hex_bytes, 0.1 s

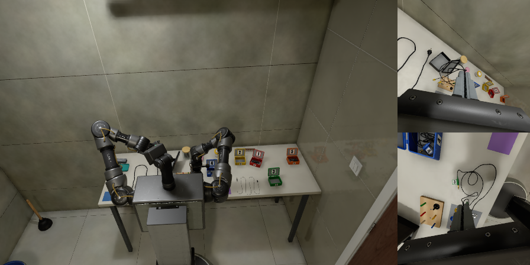R -70 1422 1258, -3 99 11, 50 11 -86, 3. L -319 1119 1298, 22 59 78, 86 -50 14, 2. Base. Camera 2318, -2 61 79, 100 4 0

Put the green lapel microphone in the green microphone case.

84679688679D7FC96CF24800800800800800800F77800800800
